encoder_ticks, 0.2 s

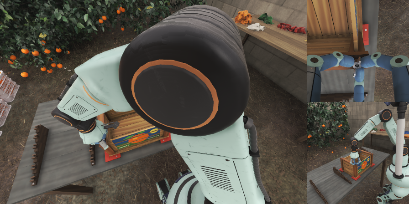R joints -48 20 107 -8 47 -93, 303 344 184, 0 0 -100, -83 56 0, 12, tips 0 -16 133, 11 7 133, -10 9 135. Torso joints 277. Base. Head -18 52. Camera 43 186 721, 59 -20 -79, -32 -95 0
1501,2281,3271,1955,2583,994,12,0,-16,133,11,7,133,-10,9,135,277,0,0,2048,1838,2638

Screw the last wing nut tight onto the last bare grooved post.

1502,2282,3270,1955,2583,1317,0,0,-6,128,1,1,125,0,0,125,277,0,0,2048,1839,2638
